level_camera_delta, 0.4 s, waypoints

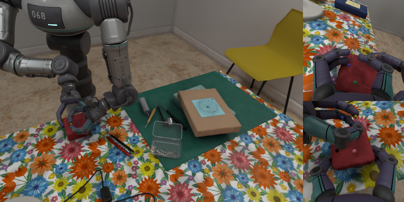R -192 454 427, 28 57 -77, -94 -1 -35, 59, tips 0 -37 96, 8 32 97, -8 33 97. L -189 426 386, -82 37 -44, -53 -20 82, 11, tips 0 12 84, 8 -11 85, -8 -11 85. Camera 471, 5 64 76, 100 -7 0

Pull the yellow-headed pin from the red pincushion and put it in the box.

R500500500500500500485t500506500i500496500m500495500 L500503500500500500495t500495500i500503500m500504500
